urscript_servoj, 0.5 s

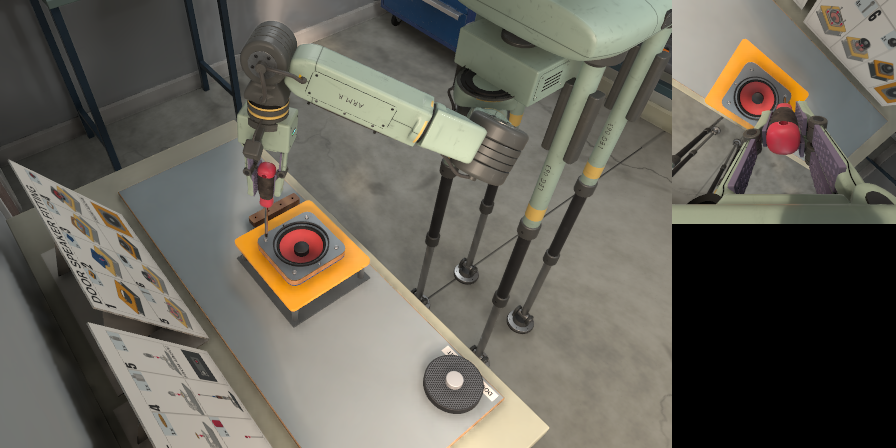R joints -45 119 70 84 65 105 -87, 734 -44 247, 11 -2 -99, 63 -78 8, 28. Torso joints 606. Base. Camera 1057 568 921, -40 -52 -75, -79 61 0
servoj([-0.7822, 2.0820, 1.2274, 1.4626, 1.1367, 1.8352, -1.5230])
rq_move(195)
set_torso([0.606])
set_base([0.000, 0.000, 0.0000])

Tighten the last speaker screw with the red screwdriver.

servoj([-0.7585, 2.0950, 1.2546, 1.4180, 1.1094, 1.8620, -2.1744])
rq_move(214)
set_torso([0.605])
set_base([0.000, 0.000, 0.0001])
